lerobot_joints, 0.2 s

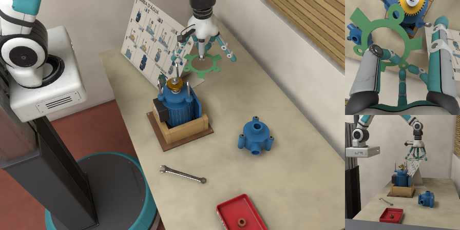R joints 7 25 107 0 48 -67, 571 -60 290, 1 0 -100, 49 87 0, 25, tips 0 -21 133, 97 -31 142, 13 17 132, -12 16 132, -101 -33 139. Torso joints 750. Base. Camera 230 -786 973, 17 60 -78, 93 -37 -8
{"j1.pos": 6.7, "j2.pos": 24.6, "j3.pos": 106.9, "j4.pos": -0.2, "j5.pos": 47.9, "j6.pos": -67.0, "grip.pos": 16, "thumb_x.pos": 0.0, "thumb_y.pos": -21.0, "thumb_z.pos": 132.6, "index_x.pos": 97.3, "index_y.pos": -31.3, "index_z.pos": 141.8, "middle_x.pos": 12.6, "middle_y.pos": 17.1, "middle_z.pos": 132.5, "ring_x.pos": -11.7, "ring_y.pos": 16.2, "ring_z.pos": 132.4, "little_x.pos": -101.1, "little_y.pos": -32.8, "little_z.pos": 139.2, "t1.pos": 749.5, "forward.pos": 0.0, "left.pos": 0.0, "turn_left.pos": 0.0}

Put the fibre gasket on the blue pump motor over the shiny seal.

{"j1.pos": 6.6, "j2.pos": 18.9, "j3.pos": 115.2, "j4.pos": -0.2, "j5.pos": 45.8, "j6.pos": -67.1, "grip.pos": 7, "thumb_x.pos": 0.0, "thumb_y.pos": -17.6, "thumb_z.pos": 130.4, "index_x.pos": 101.9, "index_y.pos": -32.7, "index_z.pos": 138.1, "middle_x.pos": 11.6, "middle_y.pos": 14.1, "middle_z.pos": 131.4, "ring_x.pos": -11.7, "ring_y.pos": 14.2, "ring_z.pos": 131.4, "little_x.pos": -102.3, "little_y.pos": -33.3, "little_z.pos": 138.6, "t1.pos": 749.5, "forward.pos": 0.0, "left.pos": 0.0, "turn_left.pos": 0.0}
